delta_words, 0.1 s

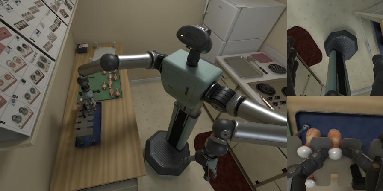R -409 935 773, 0 100 -1, 29 -1 -96, 19, tips 0 -19 144, 23 78 145, 0 18 146, -23 78 145. L 283 775 243, 0 100 0, -95 0 32, 126, tips 0 76 145, 23 -74 147, 0 -74 147, -23 -74 147. Base. Camera 1106, 1 74 68, 100 -1 0

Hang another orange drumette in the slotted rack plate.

R down 1 tipaway 0 open 1t500499500i500500500m500501500r500500500 L right 0 B500500500
